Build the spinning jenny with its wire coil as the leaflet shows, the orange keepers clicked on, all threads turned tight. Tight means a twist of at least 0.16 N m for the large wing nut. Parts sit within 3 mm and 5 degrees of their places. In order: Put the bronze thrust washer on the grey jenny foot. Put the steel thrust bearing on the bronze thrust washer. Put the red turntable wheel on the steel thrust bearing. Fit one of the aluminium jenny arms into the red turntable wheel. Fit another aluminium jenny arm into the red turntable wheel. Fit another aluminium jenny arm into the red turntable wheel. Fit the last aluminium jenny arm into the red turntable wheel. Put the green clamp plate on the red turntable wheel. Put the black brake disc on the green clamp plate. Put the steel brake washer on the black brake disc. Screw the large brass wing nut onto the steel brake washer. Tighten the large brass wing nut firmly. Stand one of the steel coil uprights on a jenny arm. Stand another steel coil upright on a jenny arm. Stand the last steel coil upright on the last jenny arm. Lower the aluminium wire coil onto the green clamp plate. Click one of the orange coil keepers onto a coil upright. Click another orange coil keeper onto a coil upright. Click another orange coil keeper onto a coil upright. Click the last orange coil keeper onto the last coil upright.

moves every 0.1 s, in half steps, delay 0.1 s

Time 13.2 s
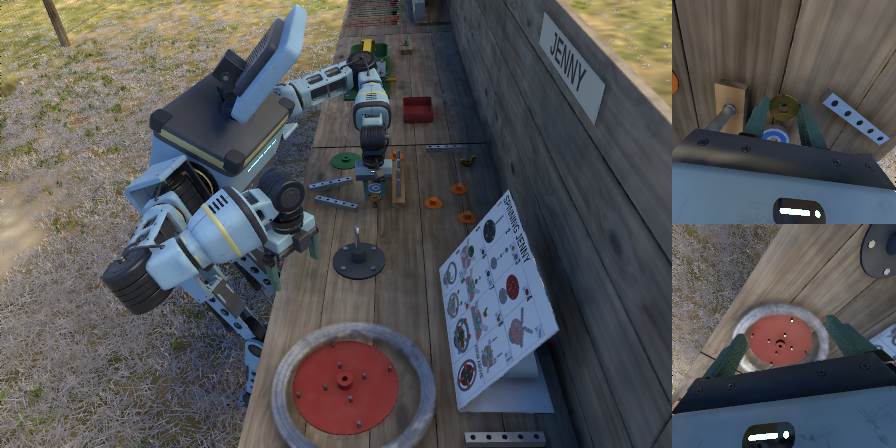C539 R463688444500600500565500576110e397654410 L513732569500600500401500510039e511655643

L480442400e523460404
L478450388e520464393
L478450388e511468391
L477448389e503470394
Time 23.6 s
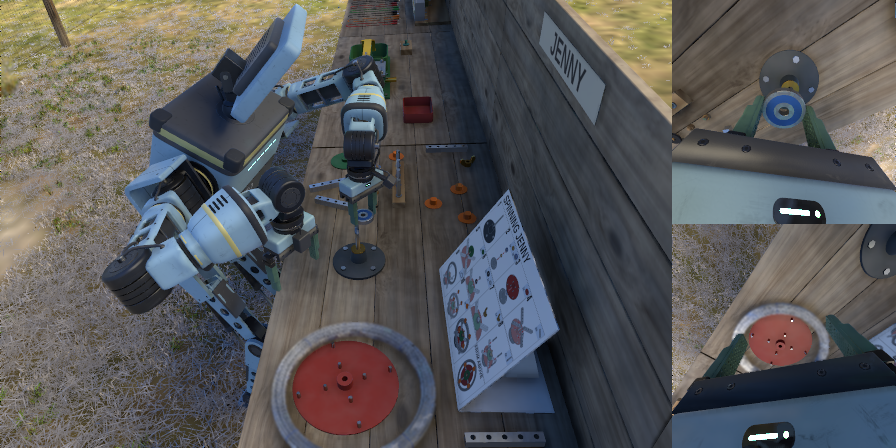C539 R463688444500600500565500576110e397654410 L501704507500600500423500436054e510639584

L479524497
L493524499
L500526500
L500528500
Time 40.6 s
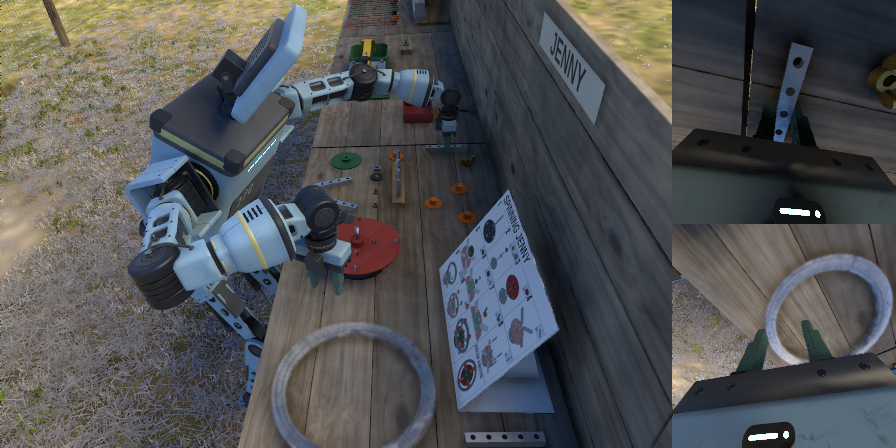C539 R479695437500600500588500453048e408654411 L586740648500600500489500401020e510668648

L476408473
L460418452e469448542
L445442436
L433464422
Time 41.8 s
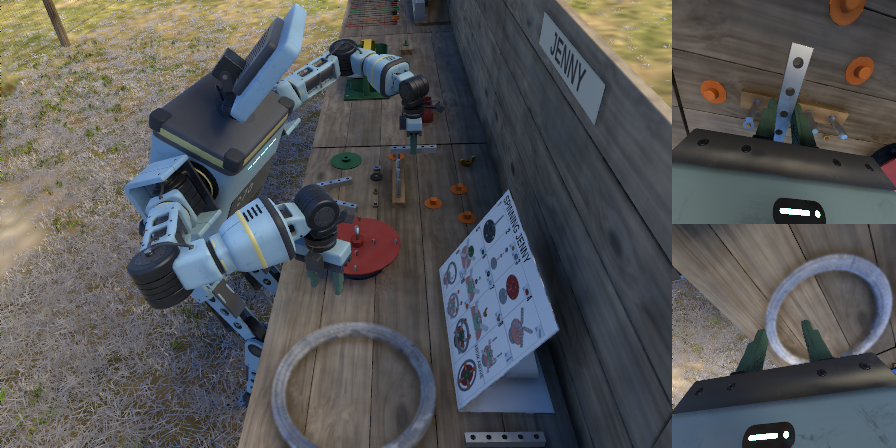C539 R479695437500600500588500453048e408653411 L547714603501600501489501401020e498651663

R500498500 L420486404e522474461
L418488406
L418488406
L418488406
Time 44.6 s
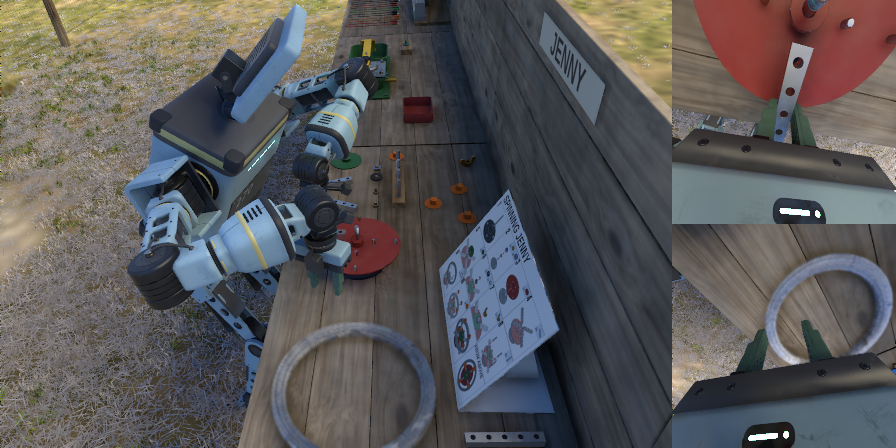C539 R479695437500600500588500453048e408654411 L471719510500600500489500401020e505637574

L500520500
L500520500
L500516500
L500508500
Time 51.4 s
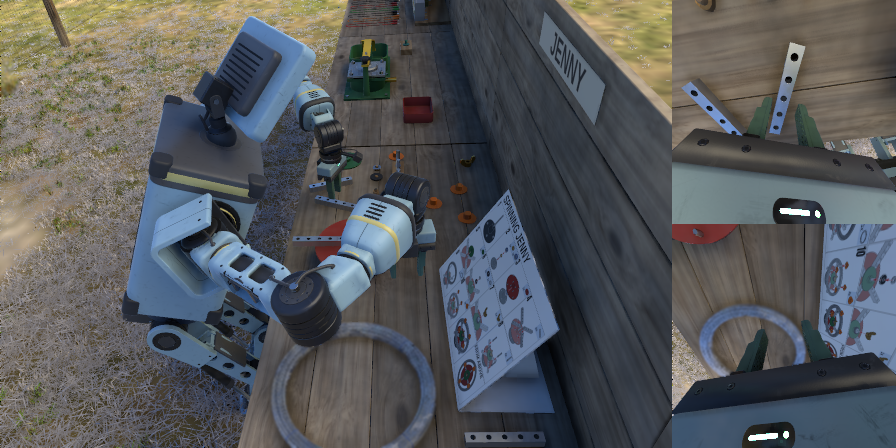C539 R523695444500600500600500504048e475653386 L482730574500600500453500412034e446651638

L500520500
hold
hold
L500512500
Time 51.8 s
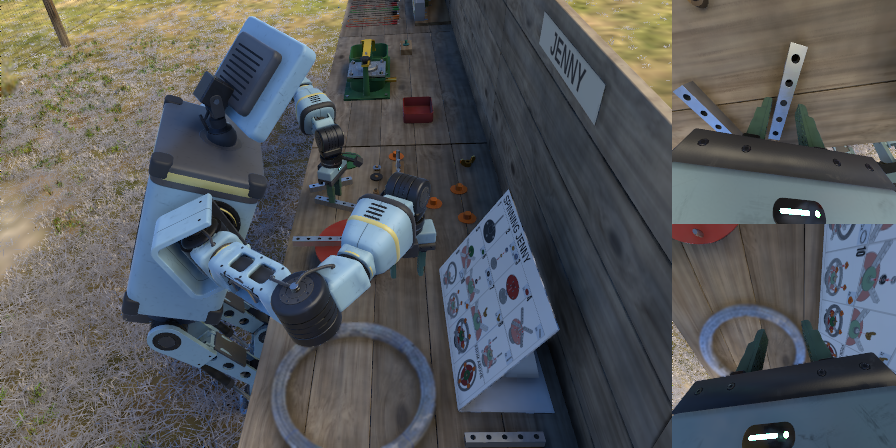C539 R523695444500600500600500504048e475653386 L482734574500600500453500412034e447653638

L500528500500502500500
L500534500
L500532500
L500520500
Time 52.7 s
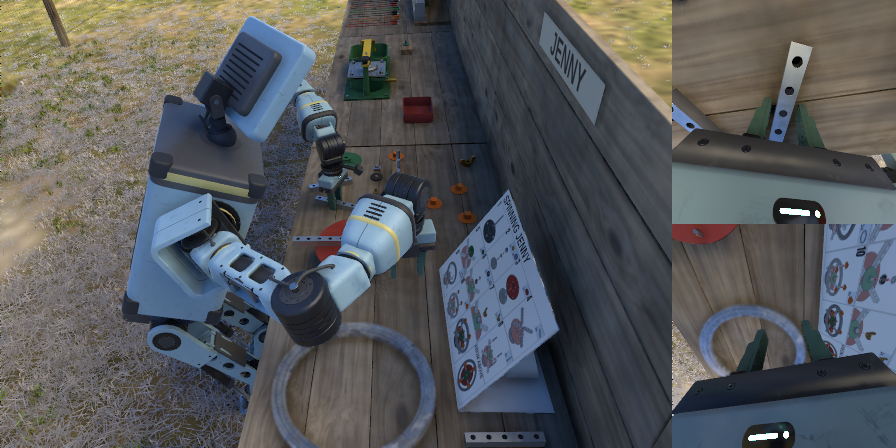C539 R523695444500600500600500504048e475653386 L482741574500600500453500412033e449657638

hold
L500498500
L500484500
L503462497e497476497
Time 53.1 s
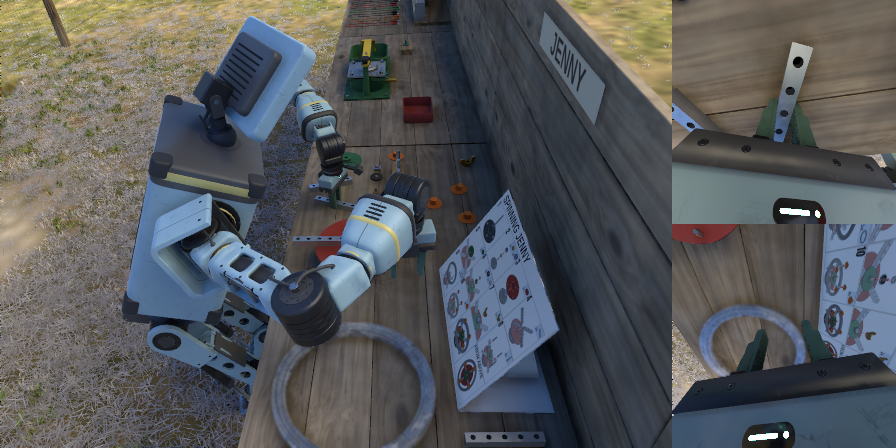C539 R523695444500600500600500504048e475653386 L482741574500600500453500412020e449657638

L511434480500498500500e505460486
L522416458500494500500e521454471
L541428432500490500500e547460449
L554450411500486500500e569466422
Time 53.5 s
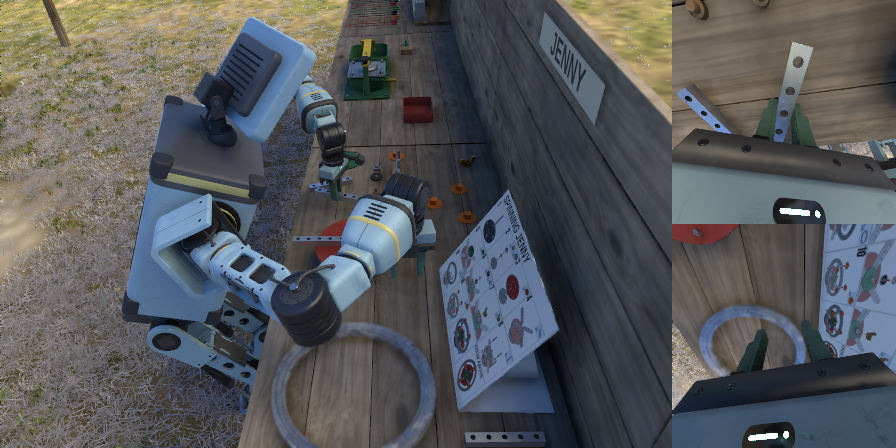C539 R523695444500600500600500504048e475654386 L484728570500600500454500411020e450649635

L558468401499484501500e574480411
L560470397500484500500e567486410
L560470397499484499500e561488401
L558472399499484499500e550488405
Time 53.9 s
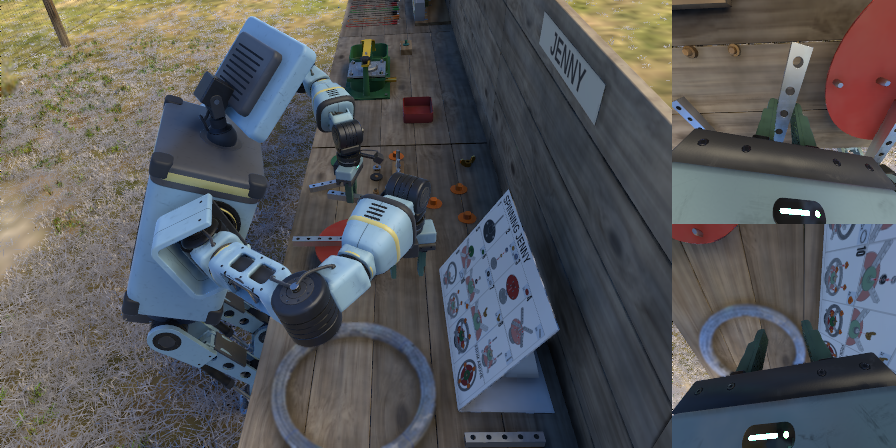C539 R523695444500600500600500504048e475653386 L497719549500600501465500406020e465644616

L560472400499484499500e544492399
L561472398500484500500e540498392
L561474398500484500500e531504393
L560476400499486499500e523506393
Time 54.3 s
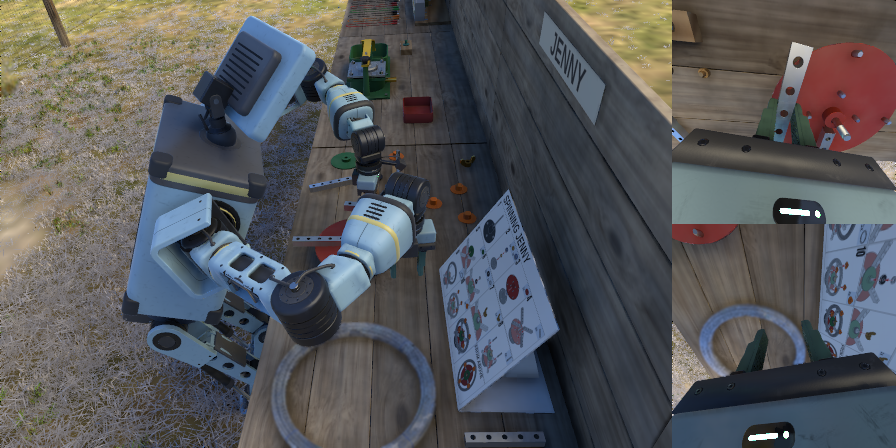C539 R523695444500600500600500504048e475653386 L510713526499600500477500403020e475642594

L556496407499486499500
L549514420500488497500
L532532453501492499500
L515536484
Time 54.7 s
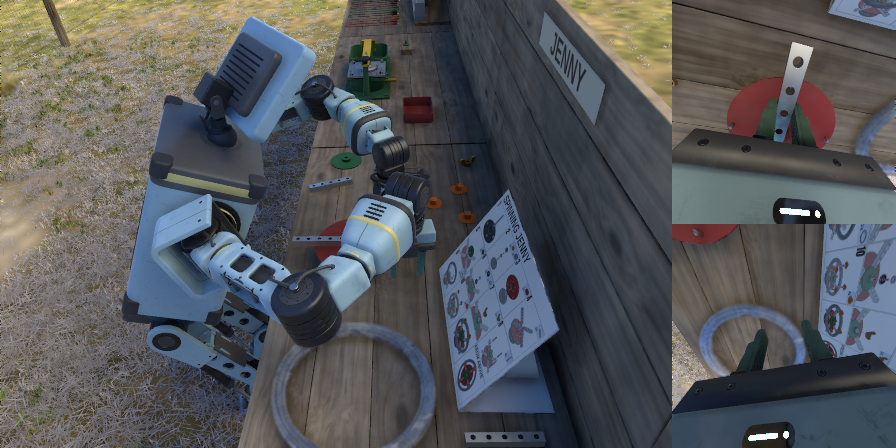C539 R523695444500600500600500504048e475654386 L522712506499600500487500401020e480647570

L504524501
L500508503499500499500
hold
hold
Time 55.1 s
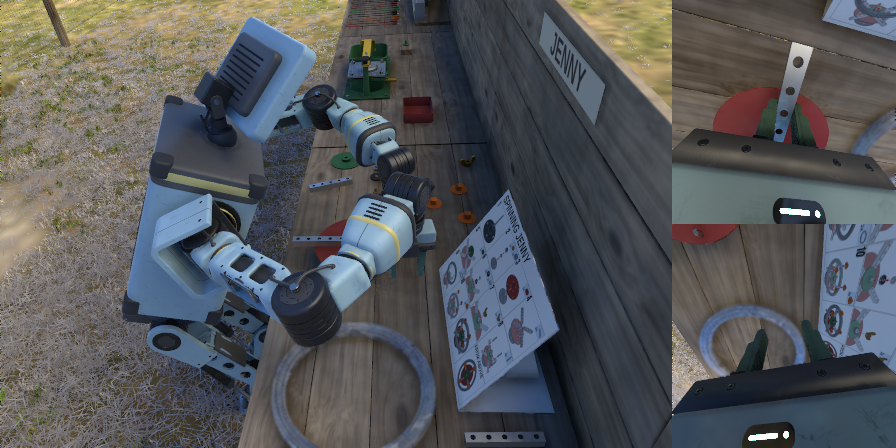C539 R523695444500600500600500504048e475654386 L523717504500600500489500401020e481650567

L500506503
L499512504
L500518503
L500520500
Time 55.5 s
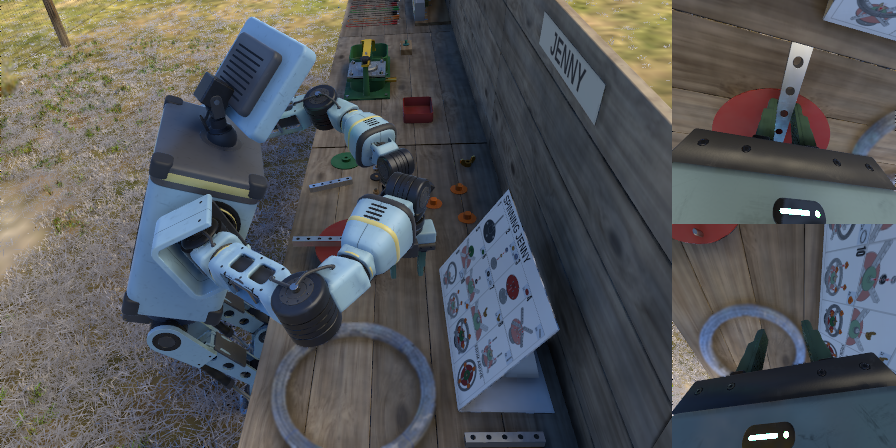C539 R523695444500600500600500504048e475654386 L523718504500600500489500401020e481651568

L500520500
L500518500e501504496
L500516500e500502497
L500514500
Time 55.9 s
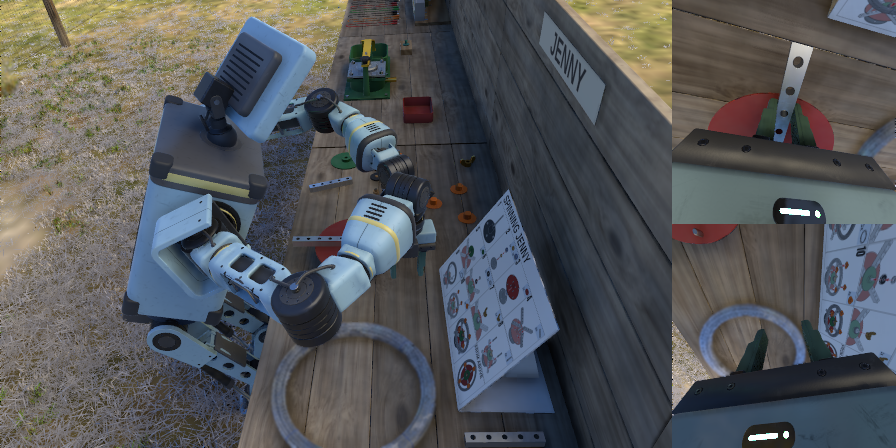C539 R523695444500600500600500504048e475654386 L523723504500600500489500401020e481653567

hold
L500502500
hold
hold
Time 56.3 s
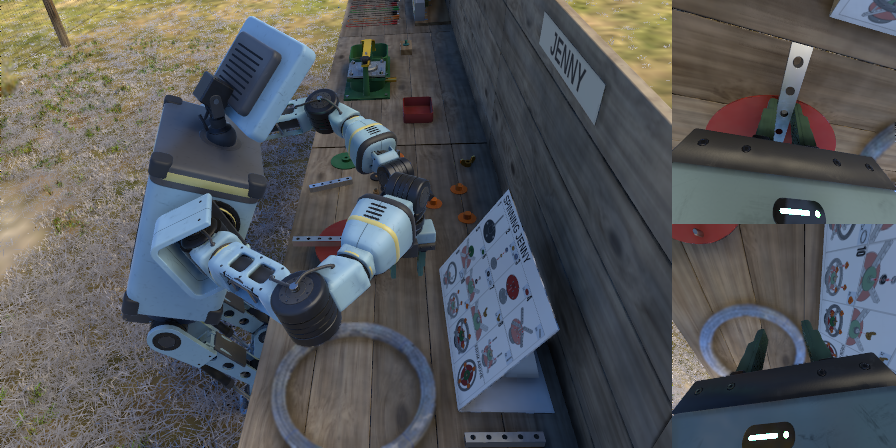C539 R523695444500600500600500504048e475653386 L523724504500600500489500401020e481654567

L500500500
hold
hold
hold
R500500500500500500486 L500500500500500500514
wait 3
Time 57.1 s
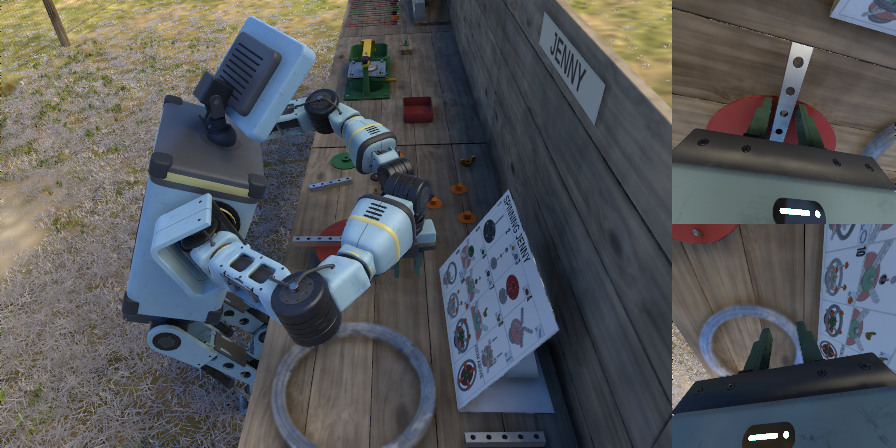C539 R523695444500600500600500504034e475653386 L523724504500600500489500401034e481654567

R503502494500504500500 L500492500
R506508479500514500500 L500474500
R514516456500528500500 L498454509
R524528424500548500500 L493434526
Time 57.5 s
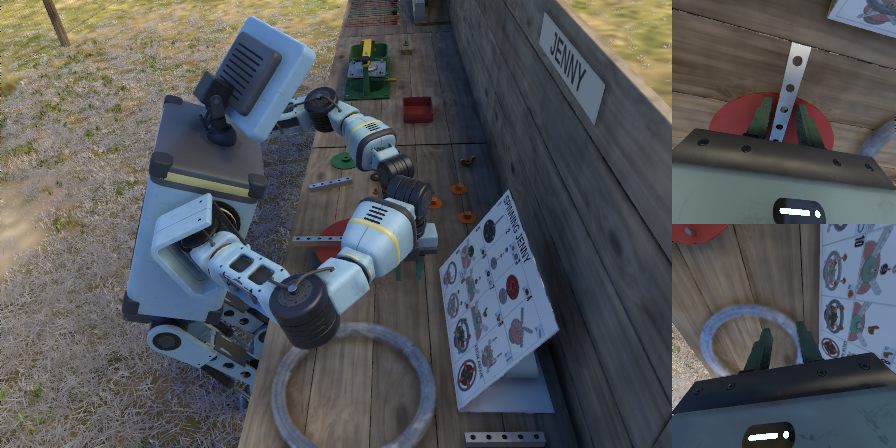C539 R524696441500600500600500496034e474654385 L523721504500600500489500401034e481652567

R532536404500564500500 L487432553e487452559
R534540392500570500500 L477454587e484458588
R535540391499572499500 L471474614e475466613
R535538391499572499500 L468482623
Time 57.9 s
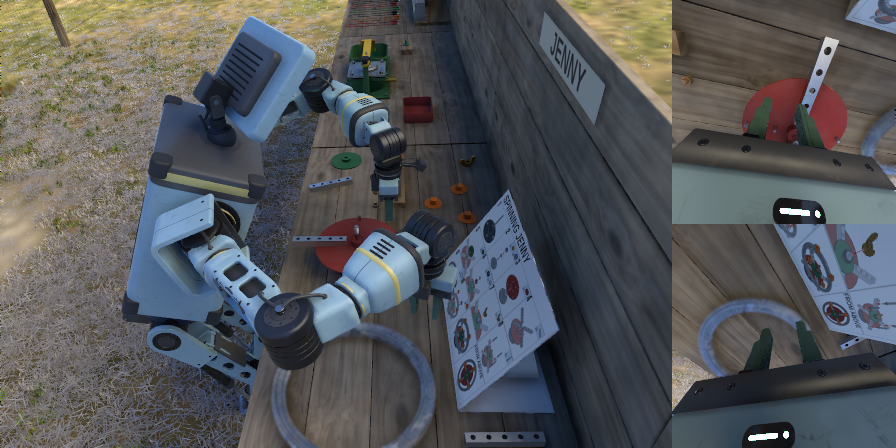C539 R531704419500600501587501450034e467659379 L519709519500600500489500401034e478644580

R537540390499572499500 L467482624
R537540390499572499500 L467482622e449486611
R535542388499572499500 L468484623e442488604
R535540391499572499500 L467484624e436494599
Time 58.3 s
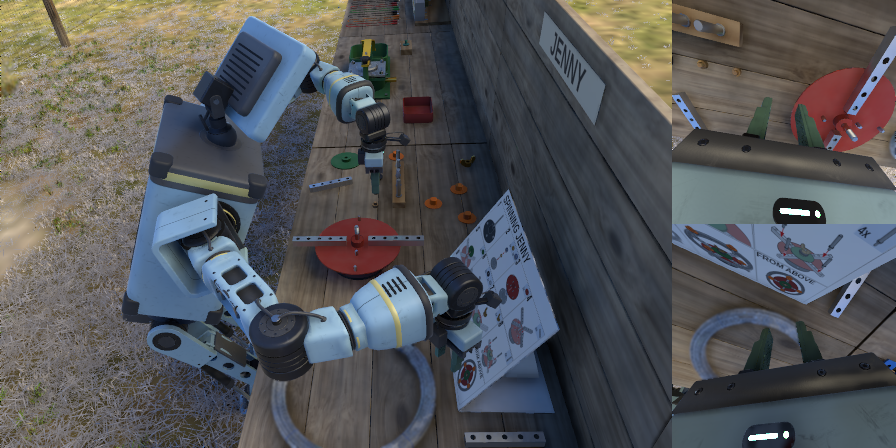C539 R539713395500600501547501412034e464662377 L512705546500600500489500401034e469639606

R534548398499568499500 L467482624e432504595
R529564415499556499500 L467482624e426504587
R522570438499540499500 L468484623
R511562467500522500500 L468484623
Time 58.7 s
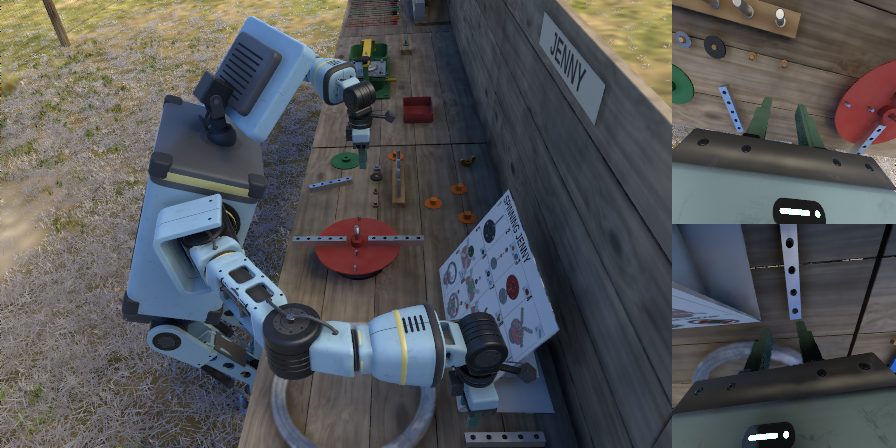C539 R545725374500600500502500400034e468665379 L505701573500600500489500401034e454639627

R505540491 L468482623
R501518501 L468482620e420516554
R501504501 L470484606e429512541
L479488576
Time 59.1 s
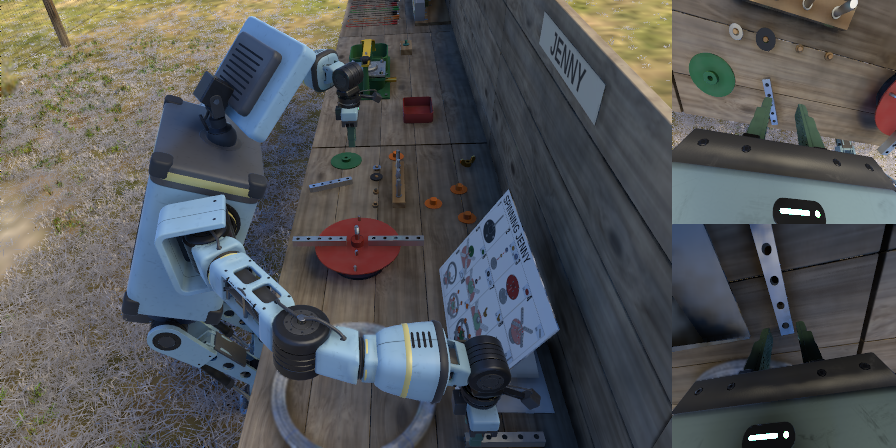C539 R546733372500600501495501400034e470669381 L498697600500600499489499401034e436643642

L489494544
L498498520
hold
hold
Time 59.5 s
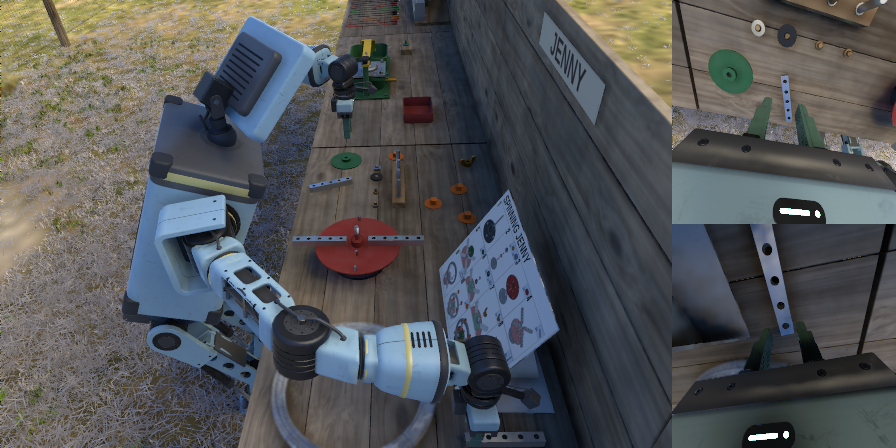C539 R546733372500600501496500400034e471669381 L496696608500600500489500401034e429646646

hold
R506514497
R510528495
R507534498
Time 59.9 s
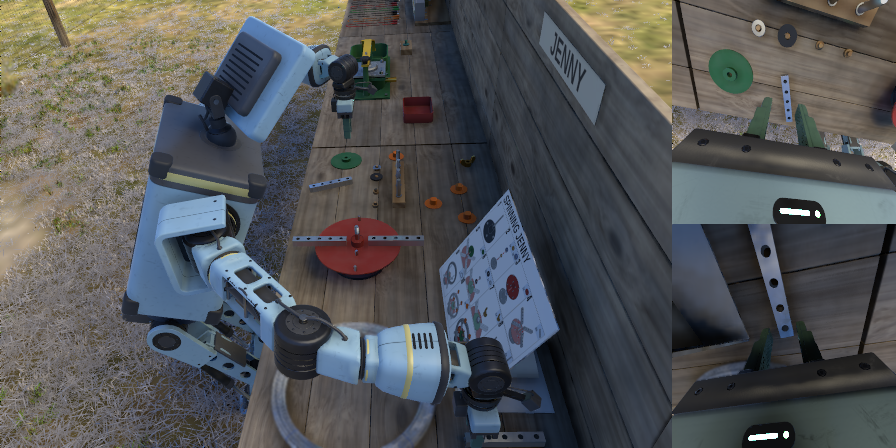C539 R547735371500600501496501400034e471669381 L496696608500600500489500401034e429646646

R501530499
R499520499
R500506500e501496501
Re501492501
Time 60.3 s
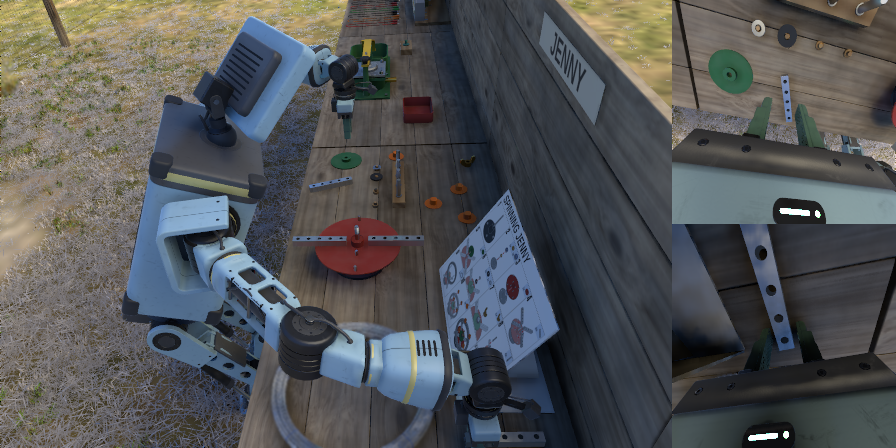C539 R548740371500600501496501400034e473672383 L496696608500600500489500401034e429646646

hold
hold
R500500500499500501466
hold
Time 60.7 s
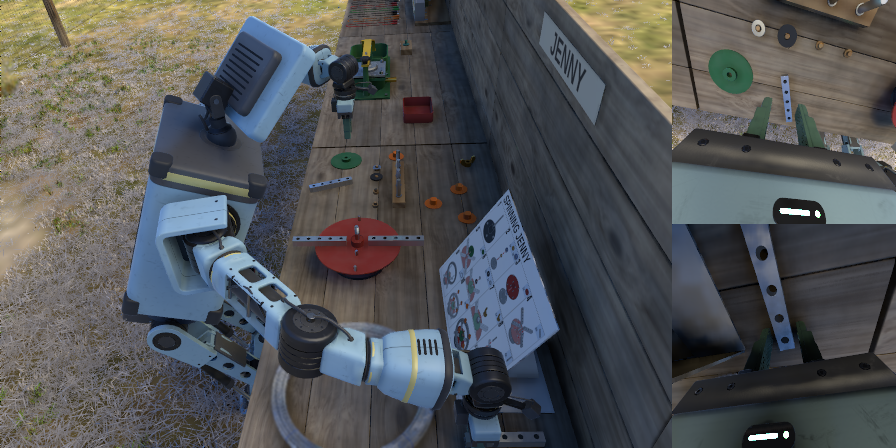C539 R548740371500600500496500400034e473671383 L496696608500600500489500401034e429645646

hold
hold
R500498500
R500482500
R500456500
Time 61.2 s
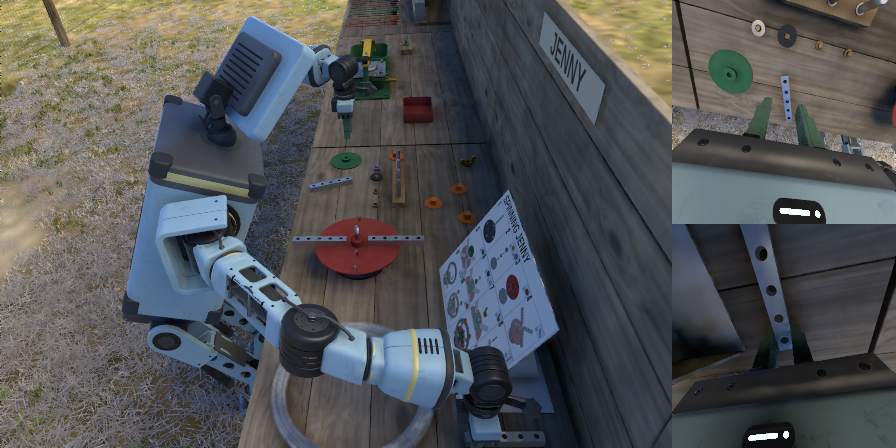C539 R548740371499600500496500400020e473670383 L496696608500600500489500401034e429645646

R500422503501500499500
R499392504501498499500
R496376510500496500500
R493374513500494500500
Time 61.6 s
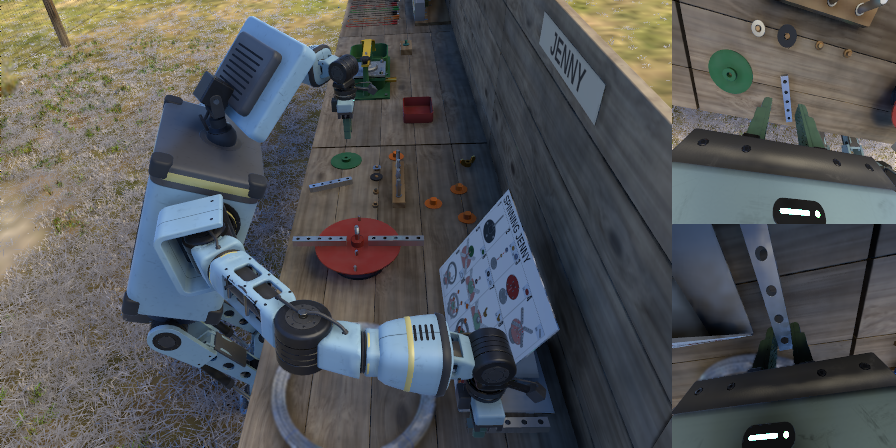C539 R548724372500600501497501400020e471665382 L496696608500600500489500401034e429645646

R491376522500490500500
R487380529500488500500
R482384540500482500500e492454503
R477390552500476500500e492456503
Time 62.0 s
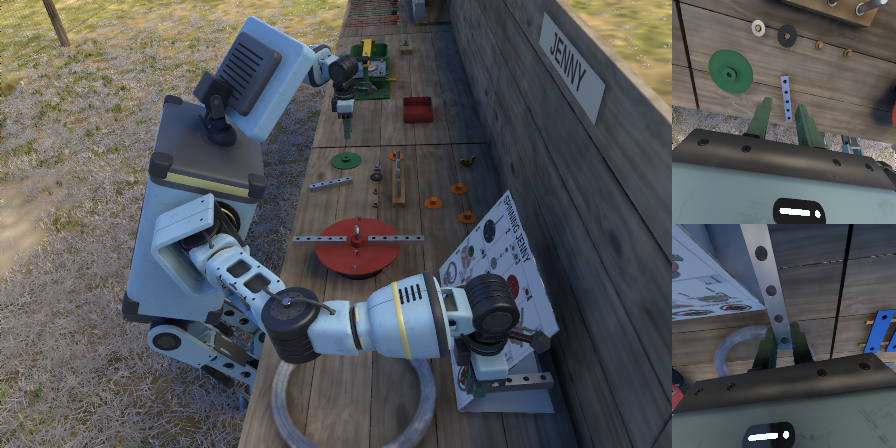C539 R545697376500600500503500400020e470657381 L496696608500600500489500401034e429645646

R467402568500470500500
R460420585500462500500
R452446597500456500500
R448472607501452501500
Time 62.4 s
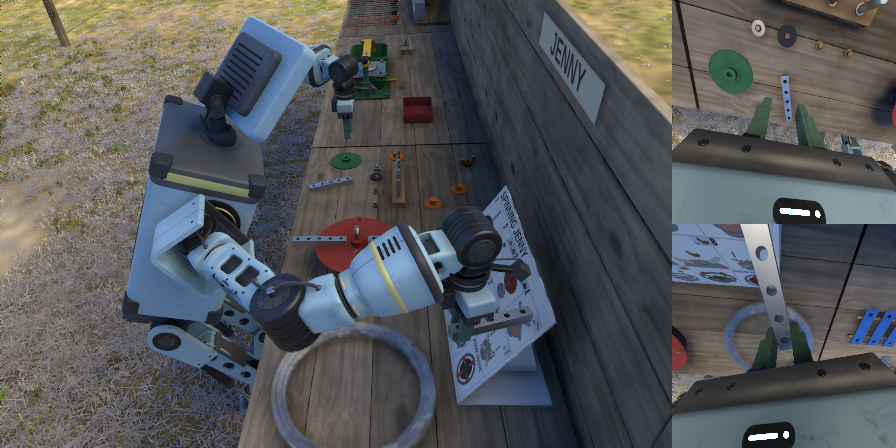C539 R538675390500600500526500403020e467649381 L496696608500600500489500401034e429646646

R446496611501450501500
R445516613501450501500
R444534611503450500500e494506495
R446544608503450500500e503506500
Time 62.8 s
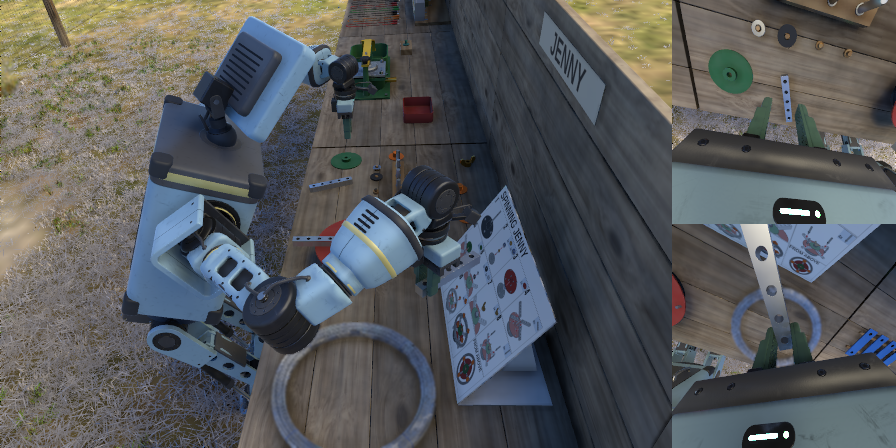C539 R526673414500600499559499420020e465650380 L496696608500600500489500401034e429646646

R448552607503452503500e513508507
R449560605503454503500e517506511
R450566601501454501500e522504515
R450566598503456500500
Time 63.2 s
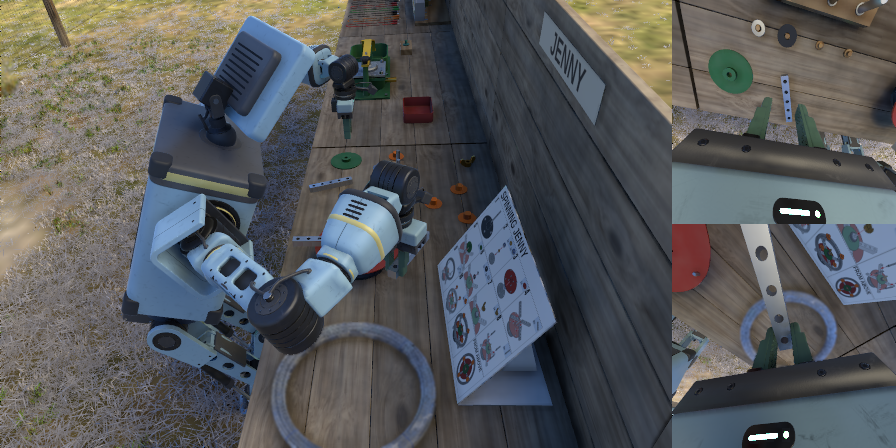C539 R515684437500600499584499446020e467651381 L496696608499600500489500401034e429646646

R450570598504456501500
R453574595503458503500
R462584579501466501500
R470592559503474500500e535524530
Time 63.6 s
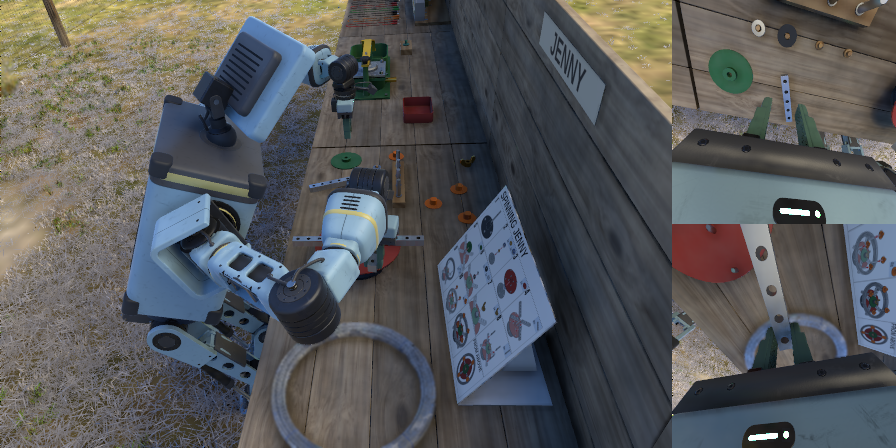C539 R505699457501600499597499476020e476652387 L496696608500600500489500401034e429646646

R481578532504484501500e518520516
R491554513e507518507
R497528503e501514499
R500508503
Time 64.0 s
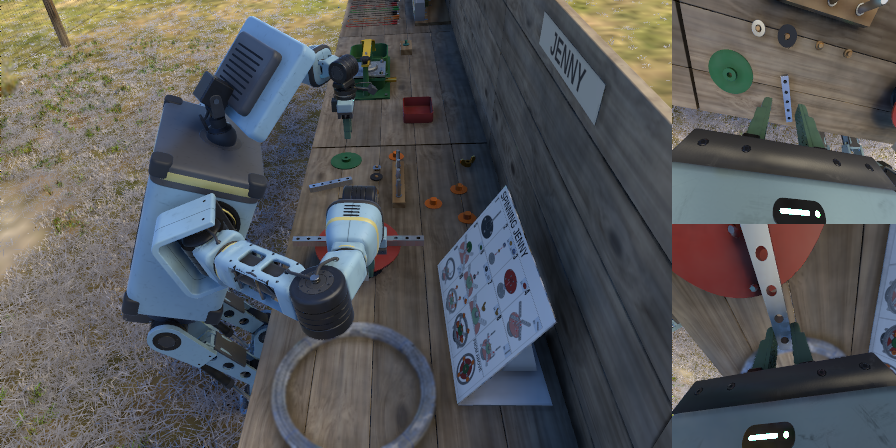C539 R500715465500600500599500489020e481657391 L496696608500600500489500401034e429645646

R501500501500500500500
R500498500
R497498500
R487500502
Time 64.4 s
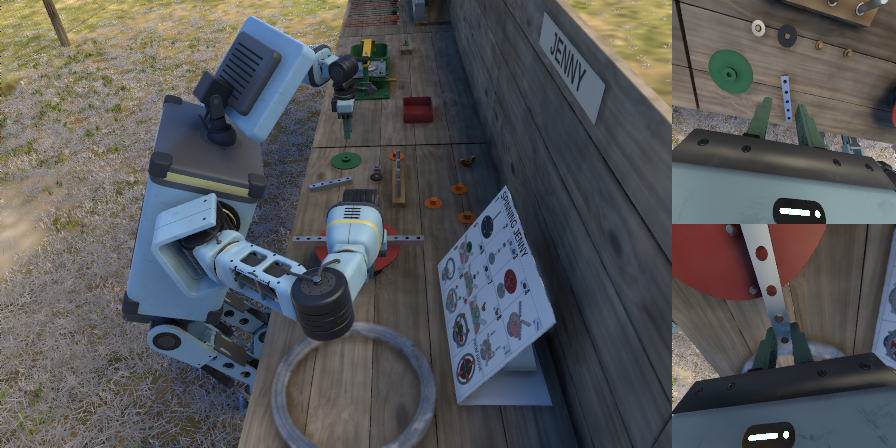C539 R500716466500600500599500489020e481657391 L496696608500600500489500401034e429645646

R478502504
R469506504501498499500
R469508504
R479514502501498501500
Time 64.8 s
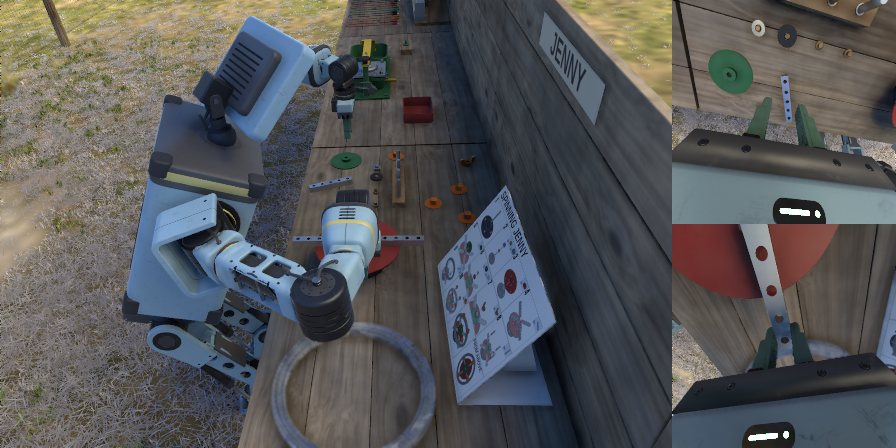C539 R496717466501600500599499490020e481658391 L496696608500600500489500401034e429645646

R493520502
R500522500 L500500500
R500520500
R500516500
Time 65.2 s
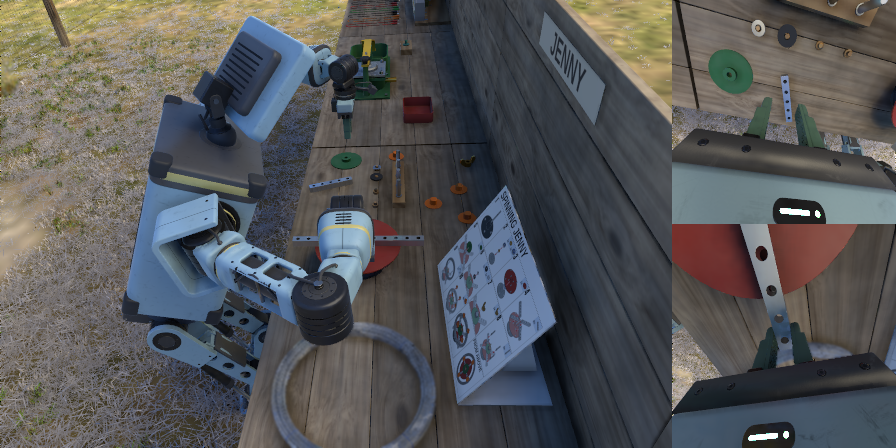C539 R493721467500600500600500491020e481660391 L496696608500600500489500401034e429645646

R500514500
R500508500
hold
hold
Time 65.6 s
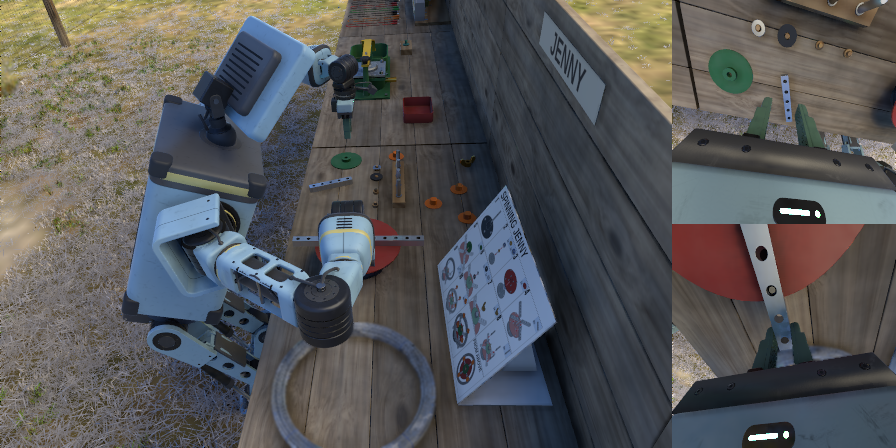C539 R493724467500600500600500491020e481661391 L496696608500600500489500401034e429645646

R500502500499500499514
hold
R500500500
hold
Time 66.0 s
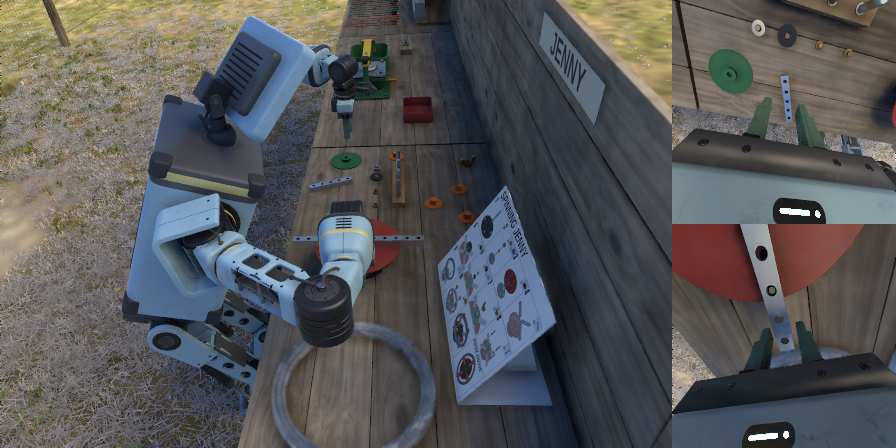C539 R494724467501600500600499490034e481661391 L496696608500600500489500401034e429645646

R500490500 L491504498500496500500
R500474500 L479514494500488500500
R503452494 L460534490500478500500
R507428487e484466488 L441558487500468500500
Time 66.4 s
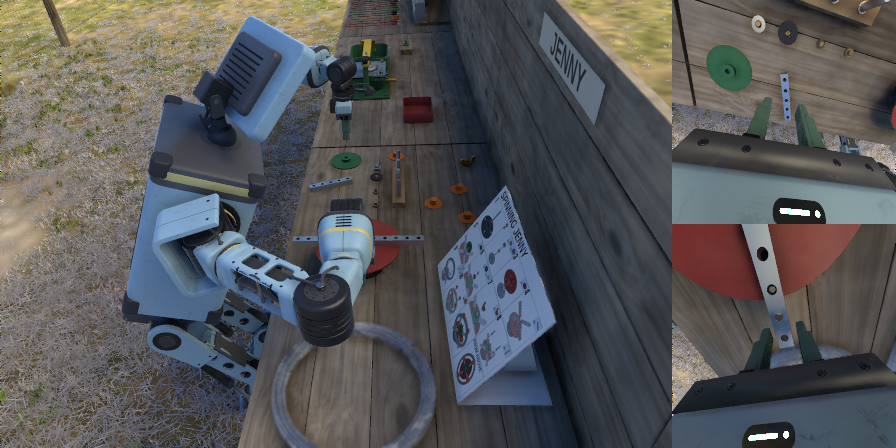C539 R494721467501600500600499490034e481660391 L494697608500600500493500400034e427646647

R520420467 L437578486500466500500
R534426439 L446592488500470500500
R542440419 L460602490500478500500
R546446415 L477598492500486500500
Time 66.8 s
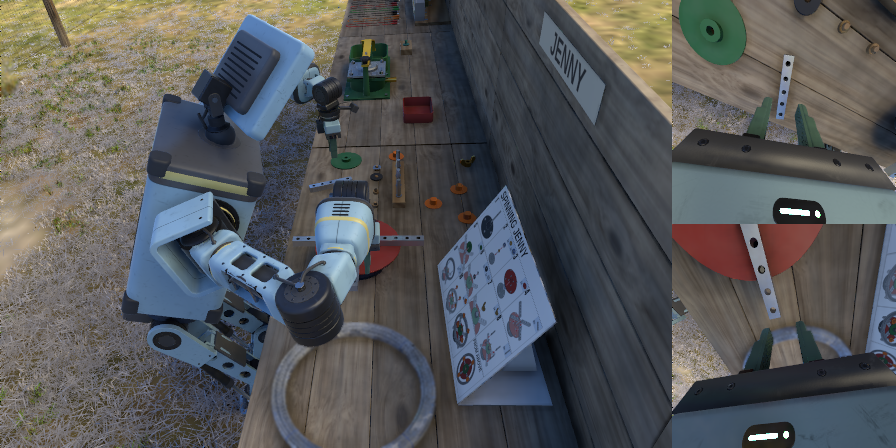C539 R498705459501600500600499491034e474655385 L481713605500600500517500401034e420653651

R540456428499500501500 L487586496
R528470449 L494562500500498500500e507514501
R514482473 L499534501e507504501
R505494488 L500512500e503502500
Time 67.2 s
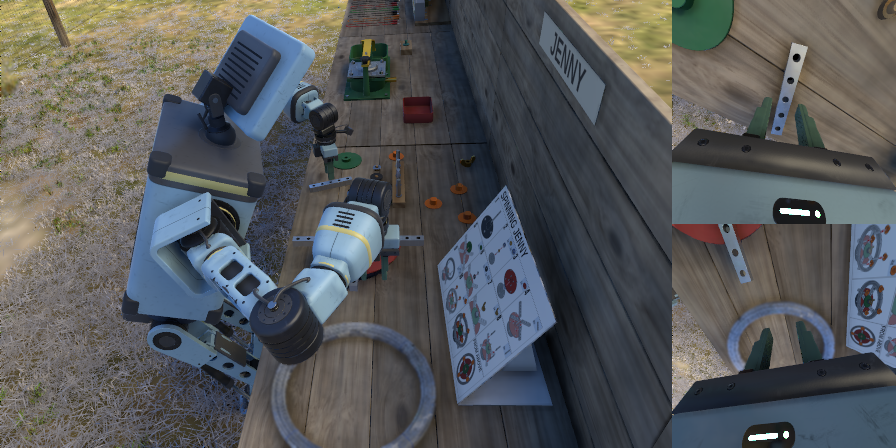C539 R506696444500600500600500491034e466655379 L478732604500600500523500403034e420659652

hold
hold
L500500500
L501508499
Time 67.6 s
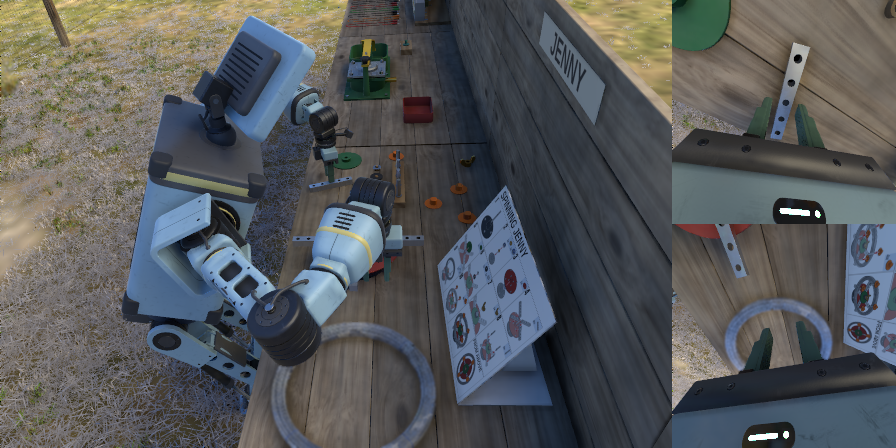C539 R506695442500600500600500491034e466656379 L478733604500600500523500403034e420660652

L501522496
L501532496
L501534499500502500500
L500526500
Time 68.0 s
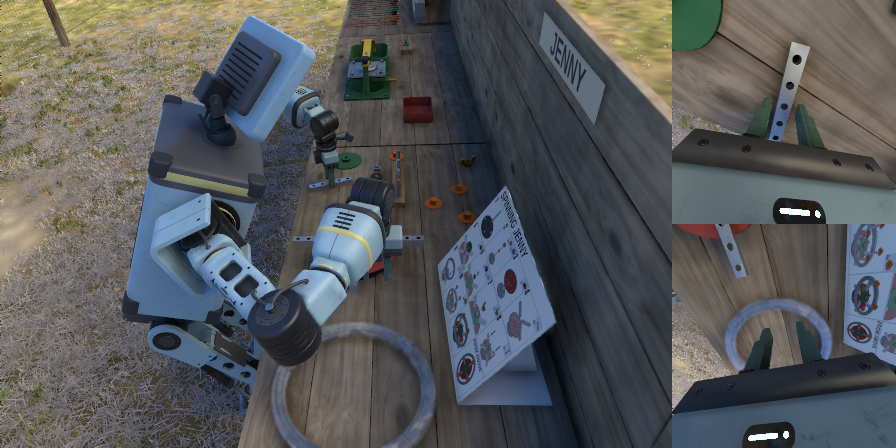C539 R506695442500600500600500491034e466656379 L478737603500600500523500403034e422661652

L500512500
hold
hold
L500500500500500500466
